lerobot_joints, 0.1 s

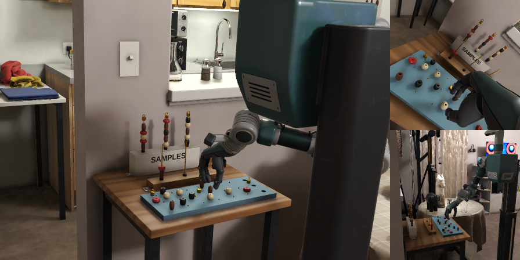R joints 9 31 -46 119 -2 -74 50, 429 -57 74, 5 0 -100, 99 9 5, 30, tips 15 24 124, 23 69 125, 6 69 125, -10 40 66, -21 40 59. Torso joints 837. Base. Camera -636 639 574, 83 -49 -26, -50 -87 5
{"j1.pos": 8.8, "j2.pos": 31.1, "j3.pos": -46.4, "j4.pos": 119.0, "j5.pos": -2.4, "j6.pos": -74.0, "j7.pos": 49.9, "grip.pos": 31, "thumb_x.pos": 15.3, "thumb_y.pos": 23.9, "thumb_z.pos": 124.4, "index_x.pos": 23.3, "index_y.pos": 69.0, "index_z.pos": 125.3, "middle_x.pos": 6.0, "middle_y.pos": 68.6, "middle_z.pos": 125.1, "ring_x.pos": -9.6, "ring_y.pos": 40.2, "ring_z.pos": 65.8, "little_x.pos": -21.2, "little_y.pos": 39.6, "little_z.pos": 59.4, "t1.pos": 836.9, "forward.pos": 0.0, "left.pos": 0.0, "turn_left.pos": 0.0}

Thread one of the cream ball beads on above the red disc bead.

{"j1.pos": 8.4, "j2.pos": 31.3, "j3.pos": -46.4, "j4.pos": 118.7, "j5.pos": -2.6, "j6.pos": -73.5, "j7.pos": 50.1, "grip.pos": 28, "thumb_x.pos": 15.3, "thumb_y.pos": 24.9, "thumb_z.pos": 124.4, "index_x.pos": 24.3, "index_y.pos": 69.0, "index_z.pos": 125.2, "middle_x.pos": 6.0, "middle_y.pos": 67.6, "middle_z.pos": 125.1, "ring_x.pos": -10.5, "ring_y.pos": 40.2, "ring_z.pos": 65.8, "little_x.pos": -21.2, "little_y.pos": 38.6, "little_z.pos": 59.4, "t1.pos": 837.0, "forward.pos": 0.0, "left.pos": -0.1, "turn_left.pos": 0.0}
